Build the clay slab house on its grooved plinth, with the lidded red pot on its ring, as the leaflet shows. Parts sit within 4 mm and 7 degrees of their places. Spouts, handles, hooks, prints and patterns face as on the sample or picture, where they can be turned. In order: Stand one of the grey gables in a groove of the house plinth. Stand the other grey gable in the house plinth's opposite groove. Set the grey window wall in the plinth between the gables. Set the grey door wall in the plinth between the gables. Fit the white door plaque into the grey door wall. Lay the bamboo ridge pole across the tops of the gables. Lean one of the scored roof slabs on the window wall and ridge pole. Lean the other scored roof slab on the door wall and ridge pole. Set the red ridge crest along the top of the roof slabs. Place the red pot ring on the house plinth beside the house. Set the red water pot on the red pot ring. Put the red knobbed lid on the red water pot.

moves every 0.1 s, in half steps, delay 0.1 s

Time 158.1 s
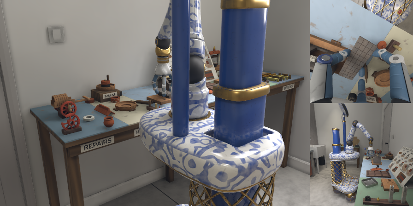C517 R509590598501600499414500449058t500463647i531519647m469519646e533471546

R502494497
hold
hold
R500472503502510501500
R502442504502520501500
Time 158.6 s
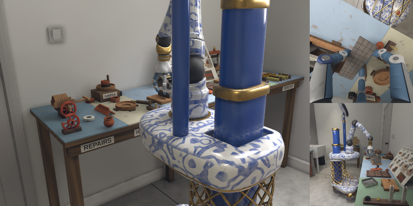C517 R509588597501600498413500450058t500463647i531519647m469519646e533470544

R503426502503528502500
R504428505504534505500
R508454510505536506500
R508480516507536507500
R509494519509536509500
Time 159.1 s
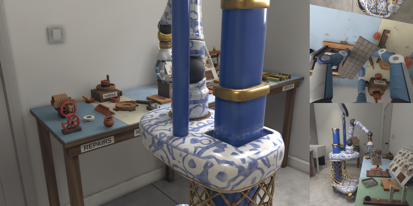C517 R510573600497600503403498477058t500463647i531519647m469519646e532465533

R510496517509536511500
R513498516511536512500
R513498516511536512500
R510498517508536513500
R511498520508536516500
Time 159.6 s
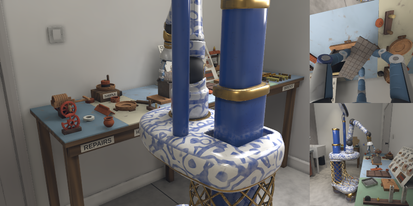C517 R513572604490599514401488509058t500463647i531519647m469519646e532465530

R512498521508534516500
R515498520510534517500
R514498522509532519500
R515498523511530520500
R516498526511530522500
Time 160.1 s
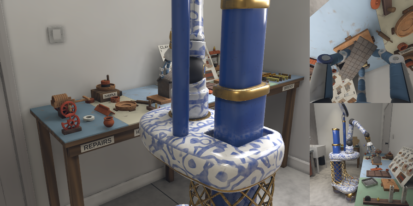C517 R516572611480595525412471537058t500463647i531519647m469519646e534464529

R517498524511530522500
R516498526510530524500
R516498526508528523500e530506506
R516500526507528525500e536506508
R517500524509526526500e534508507
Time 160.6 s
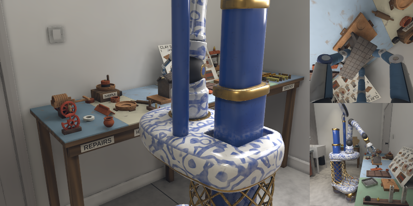C517 R519572618470587540432451555058t500463647i531519647m469519646e539465530

R514500522508522523500
R511502520505518518500
R503504517502512514500
R499506512501508508500
R499506509
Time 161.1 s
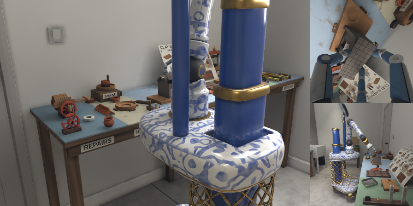C517 R521573624463579549452439563058t500463647i531519647m469519646e547467533

R497506505
hold
hold
hold
R495508507502500501500
R489516512
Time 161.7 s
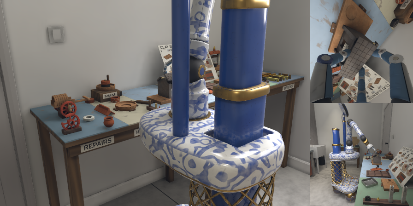C517 R521574624463579549453439563058t500463647i531519647m469519646e548468535

R489518512
R491512509
R497508505
R499506502
R501504498
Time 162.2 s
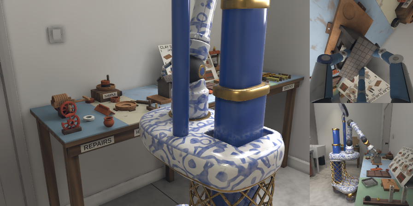C517 R519578627463578550453438563058t500463647i531519647m469519646e551471539

Rt500503499i499498500m500498501
R500502500t500504498i499496500m500496501
Rt500506497i498495500m500494501
Rt500492499i509503500m489503501
Rt500479500i512505500m486505501
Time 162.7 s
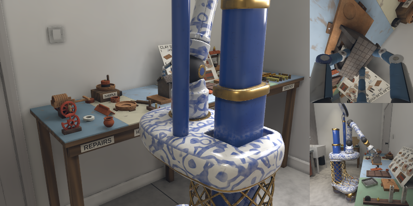C517 R519578627463578550453438563059t500461647i532520647m470520647e552471539

Rt500474500i512507500m487505500
Ri512508499m490506498
Rt500499500i503503500m498502499
R500500500t500508500i499499499m502500499
Rt500509500i496497500
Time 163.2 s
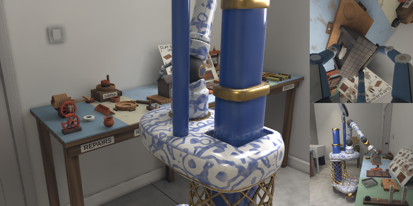C517 R519578627463578550453438563097t500436647i546527647m454526647e552471539

Rm502498500
Rm501499500
Rt500501500
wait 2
R502492497
R503482495
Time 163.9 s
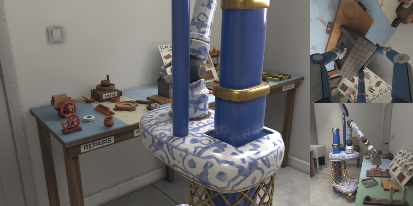C517 R519578627463578550453438563086t500445647i543525647m457525646e552471539

R507470490
R509464487
R508464489
R503470495
R500482500
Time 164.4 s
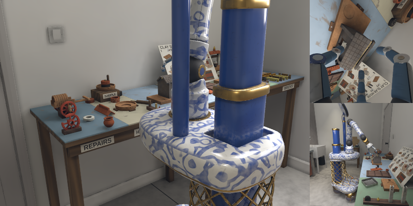C517 R521570624463578550454438563086t500445647i543525647m457525646e547467533

hold
R500500500
hold
R497498500499502502500t500503500i498499500m502499500
R477484508493506503500t500509500i493496500m507496500
R451470514488512504500t500512500i490494500m510494500
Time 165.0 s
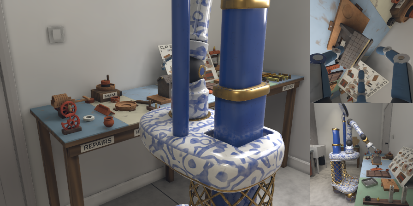C517 R521569624463578550454438563085t500446647i542524647m458525646e545466531

R423468519482520505500t500512500i490494500m510494500
R407478520478526507500t500512500i489494500m510494500
R402496517475530507500t500512500i489494500m510494500
R404512511475532507500t500512500i489494500m510494500
R406520505475534507500t500512500i495497500m504498500
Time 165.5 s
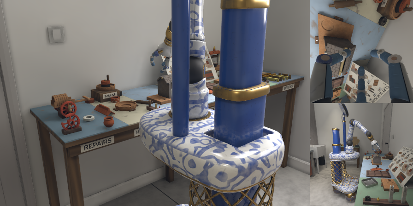C517 R502563628468585542470448580050t500465647i528516647m472516647e534466535

R408524499477534505500t500505500i496497500m505497500
R411524491479532505500i498498499m502499499
R414526486479532505500t500505498i491495497m509495497
R419526480478534504500t500502500i499500500m502499500
R422526475479534502500t500504499i495498499m504498499
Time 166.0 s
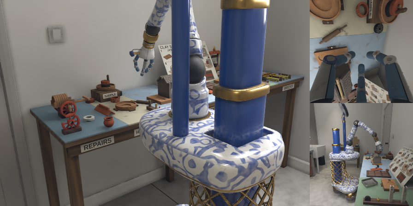C517 R478570627476591532497466594030t500475646i519511646m480512646e520470542

R427526468479534502500t500499500i503502501m498501501
R429526462480534501500t500499501m498501501
R431526456480536501500t500499501
R435526449481536499500
R440528443481536499500
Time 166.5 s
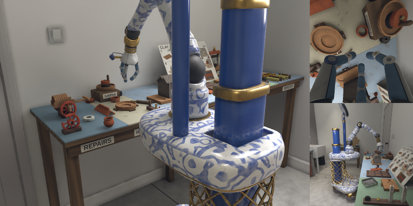C517 R460577618484596521528484595029t500476647i519511646m480511646e505474545

R443526438482534497500
R445528429482536497500
R448526424483536496500
R453526418483536493500
R457526416483534493500
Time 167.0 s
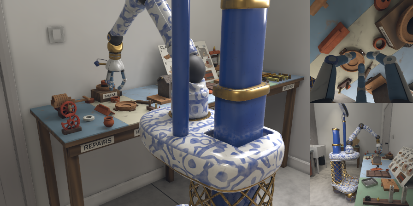C517 R445584600492599510557496582030t500477647i520512646m480511646e493478541

R462524422486530495500
R470520435489526495500
R481512455493518495500
R488506472495510497500
R494504484496506499500
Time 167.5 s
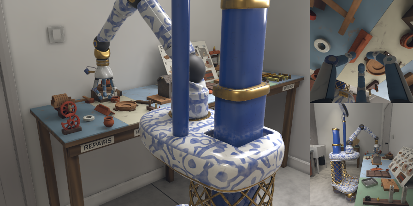C517 R437590582500600501576500565030t500477647i520512646m480511646e485480536

R496502492
R498502496
hold
hold
hold
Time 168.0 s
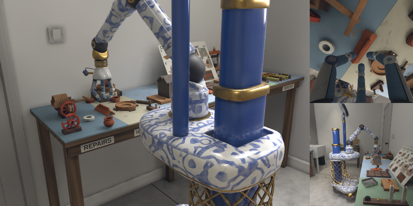C517 R436590579500600499577501563030t500477647i520512646m480511646e484480535

R502518501501502498500
R503536502
R503542502
R504536501
R503526500
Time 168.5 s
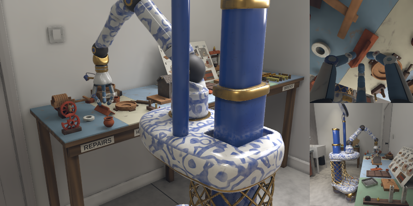C517 R436597579501600499578500563030t500477647i520512646m480511646e482483536

R500518500
R500510500
R500506500
hold
hold
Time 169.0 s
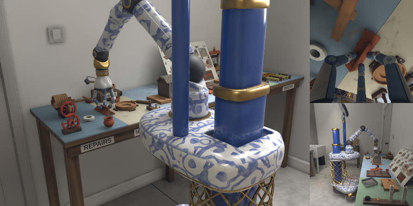C517 R437601579501600499578500563030t500477647i520512646m480511646e480484538

R500500500501500498500
hold
R500500500500500500500
Rt500510500i494496501m507496501
Rt500511500
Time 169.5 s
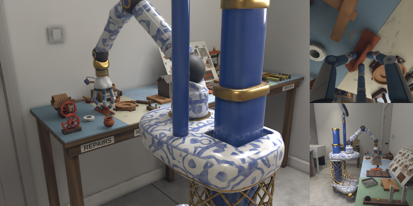C517 R437601579501600500578499563029t500477647i520512646m480511647e480485538

Ri493496500m507496500
Rt500505499i494496499m506496499
Rt500507498i492495498m509494497
Rt500510497i492494498m509493497
Rt500512496i492493498m509492496
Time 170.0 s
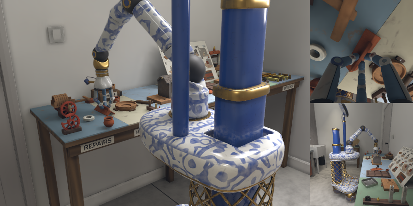C517 R437601579501600500578499563012t500486648i512508648m489508647e480485538

Rt500514494i492491497m509491495
Rt500516492i491490495m509489494
R500502500t500517490i492489493m508489493
hold
Rt500502498i500497498m500498499
Rt500504497i500496497m499497498
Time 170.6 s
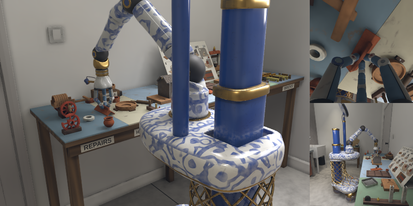C517 R437601579501600500578499563009t500487648i510508648m490507647e480484537

Rt500506496i500495497m499496498
Rt500510496i499493497m499495498
R500486500t500512495i499492497m500494498
R500460500t500515495i498491498m501492499
R508434506500496500500
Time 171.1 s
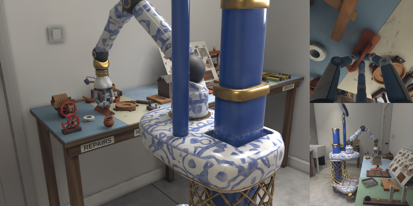C517 R437600579501600500578499563011t500486647i511507646m489507646e480484537

R521416512500490500500
R537420524500482500500t500502498i499498500m501498500
R555442536500472500500t500504497i498496500m502496499
R568464546501464498500t500506495i497495499m502495498
R573468549501462498500t500509494i496493498m503493497
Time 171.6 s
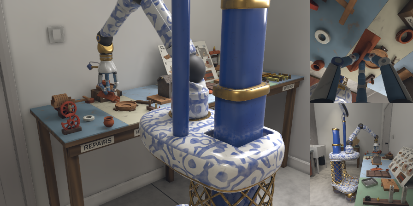C517 R444583584501600500569500572011t500485648i511508647m489508647e491476535

R573470546498462499500t500511493i496492497m503492497
R571470545498462499500t500514493i496492495m503492496
R571472548501464498500
R574470547501464498500
R573472546500462500500
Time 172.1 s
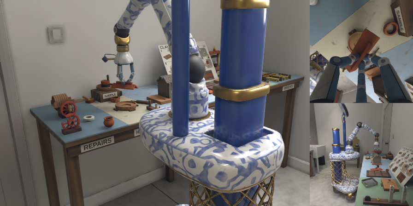C517 R463575597501600500541500591009t500486646i510507647m490506646e502473538

R571470548500462500500t500503500i500499500m500499500
R571470548501462498500t500506501i500498501m501498501
R570472547500462497500t500508500i500496501
R571476545500464497500t500511498i499494500m502496500
R573478546500464500500t500513494i498492497m502493498
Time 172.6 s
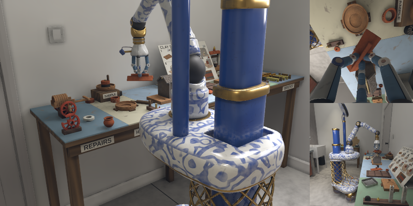C517 R481568609501600500507500600011t500486649i511508648m489508648e510471542

R573482546500462500500t500514491i498491495m502491496
R573488546501462498500
R571492548501462498500
R571494545501464498500t500501498i499497499m500497499
R573496546500462500500t500502498i498495500m500495499
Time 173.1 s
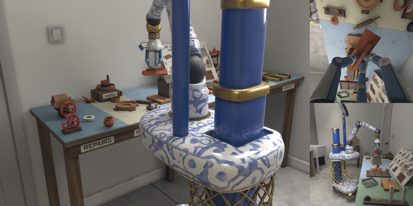C517 R500564622501600500474500596010t500487647i511508647m490508647e516473548

R571496545500464500500t500504497i497494499m500493498
R565498543501466498500t500508496i497492499m501492498
R552500534501472498500t500512495i497492497m501492497
R535502523501482498500t500515494m502492497
R524508515501488498500
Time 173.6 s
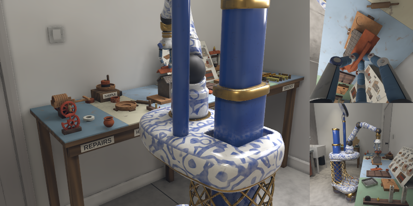C517 R517563634501600500445501584010t500484647i510506648m489505647e523477556

R511510508
R503508502500498500500t500504499i501499499m501500500
R500504500t500507497i501498498m502500500
Rt500509496m503500500
R500500500t500512494i500495497m503497499
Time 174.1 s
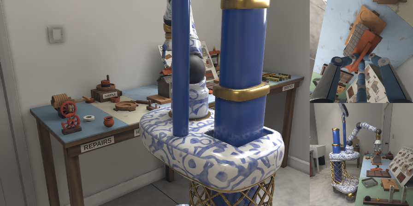C517 R520565636501600500441501580011t500485648i511507647m489508647e524479558

Rt500513493i499494497m502494498
Rt500514492i497492497m501490497
R498504499498500499500
R497512498494500498500
R496516499494500498500t500501500i498497501m499496499
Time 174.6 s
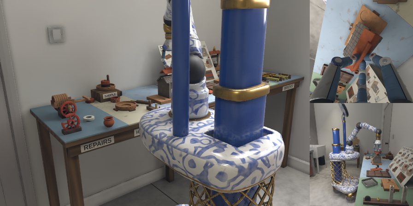C517 R520566636502600500441501580010t500488647i511508646m491509647e524479558

R497514500i498496501m498493499
R498510499498502499500t500503500i496494500m498491498
R500508500t500507498i496492499m499490497
Rt500511496i497492498m500490497
Rt500515493i498493497m502491497
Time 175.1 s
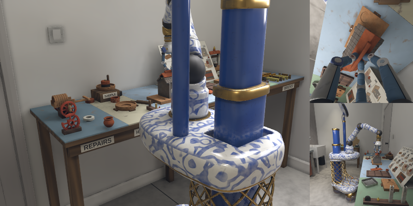C517 R519569636503600497441504581010t500484649i509506648m488505647e523481561

hold
hold
Rt500492498i503501501m497501500
Ri504502501m495502500
Rt500492498i505502502m493502500
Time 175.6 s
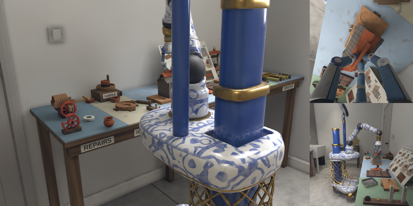C517 R519569636503600497441504581011t500483648i510506647m488506647e523481561

Rt500488499i505502502m495501500
R500502500t500491501m501500500
Rt500495502i503500501m503499500
Ri501499501
Ri500498500m502499500
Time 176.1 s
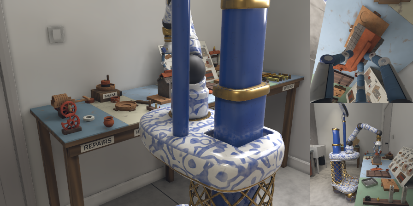C517 R519569636503600497441504581026t500469647i513508649m484507647e523481561

Ri498497500m503499500
Ri497496499
Ri496495499m501499500
Ri497496498
Ri499497499
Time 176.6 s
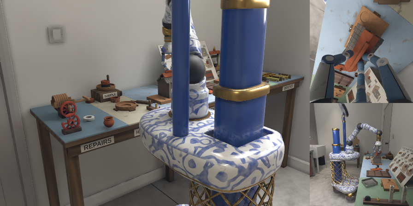C517 R519569636503600497441504581020t500469648i509505648m487506647e523481561

Ri503501500
Ri506504501
Ri509508502
Ri509509503
R499498502502498504500t500501500i503504502m500501500
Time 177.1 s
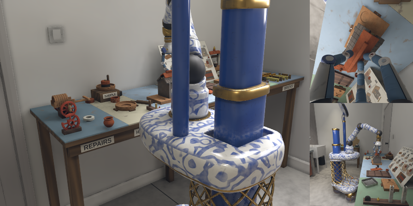C517 R519570636503600496441505581025t500469648i514509648m487506647e523481561

R499498502504498505500t500502499i498498499
Rt500503499m500502500
R500500500502500501500t500503499
hold
Ri500499499
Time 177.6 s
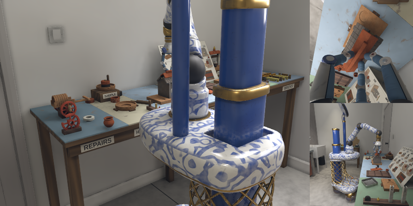C517 R519570636501600498441502580023t500472647i514508648m487507647e524481560

Rt500512500i500499499
hold
hold
hold
Rt500503499
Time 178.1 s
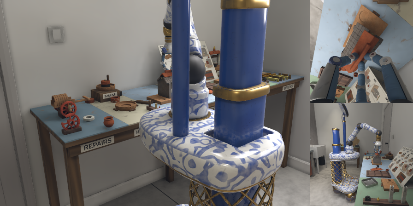C517 R519570636500600498441501580015t500483647i514508647m487508647e524481560

Rt500504498
Rt500504498i499500500
Rt500504498
Rt500504498i499499500m499499499
Ri500497500m499498499
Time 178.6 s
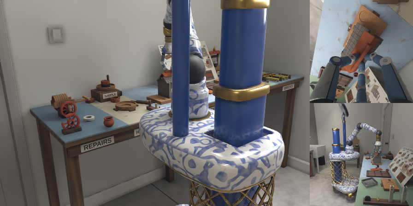C517 R519570636500600498441501580015t500485646i513509647m487509647e524481560

Rt500503499m498497499
Rt500502499i500496499m499496499
hold
R500498500
R500496500
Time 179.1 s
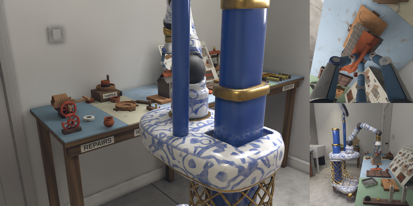C517 R519570636500600498441501580015t500484647i513507647m486507646e524481560

R498496499502500501500
R496496492507500505500
R495498489511500505500
hold
R500500497
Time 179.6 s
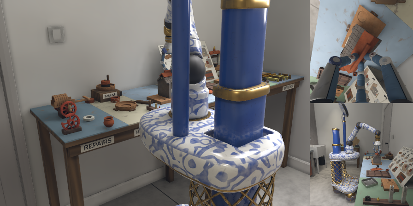C517 R518569635498600503441496580015t500484647i513507647m486507646e525478557

R500502500
hold
hold
Rt500494500i506504500m494504500
Rt500489499i506504499m494504499
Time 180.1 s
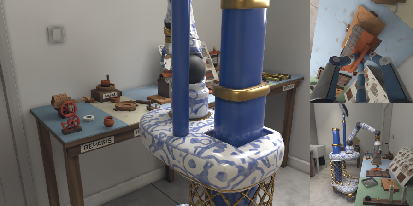C517 R518570635498600504441496580015t500484647i513507647m486507646e525478556

Ri506504499m494504499
R500500500t500496500i508505500m492505500
Rt500503501i505503501m495503501
Rm498502501
Rt500504500
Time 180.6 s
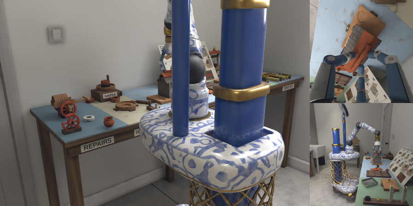C517 R518570635498600504441496580035t500476647i523513646m476513646e525478556

Rm501500501
hold
hold
R500472500
R499448502500498500500
R493454503500486500500
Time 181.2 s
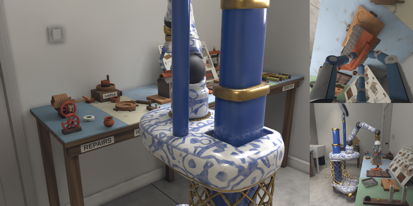C517 R518566635498600504441496580033t500479646i523513647m477513647e525477556

R488480506501472498500
R486494510502464497500
R484498508502460497500
R484500508501462498500
R483502510501462498500
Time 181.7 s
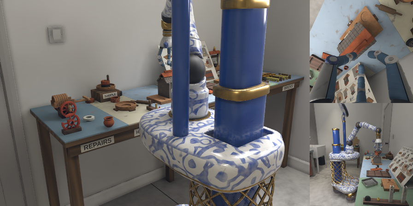C517 R515561636498600504421496561033t500479646i523513647m477513647e525477556

R483500510502462497500
R484500508502462497500
R485500507502462497500
R484500508502462497500
R486500510502464497500
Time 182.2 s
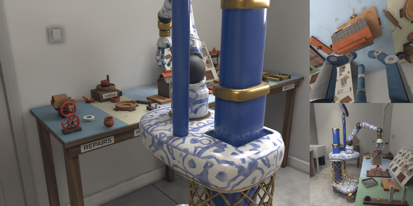C517 R511562639499600505405498530033t500479646i523513647m477513647e525479558

R487500508501470498500
R491500506501478498500
R493498503501486498500
R497498500500492500500
hold
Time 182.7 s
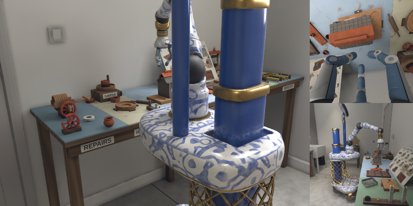C517 R508562640500600506400499508033t500479646i523513647m477513647e524480559

R500500500
hold
hold
B500495500
B500486500
B500475500
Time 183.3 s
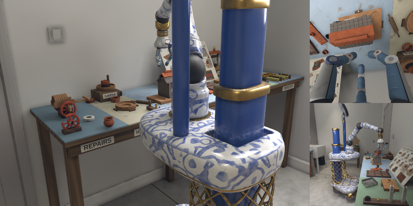C517 R509562641499600506400499508033t500479646i523513647m477513647e525480560

B500466500
B500458500
B500452500
B500447500
B500444500
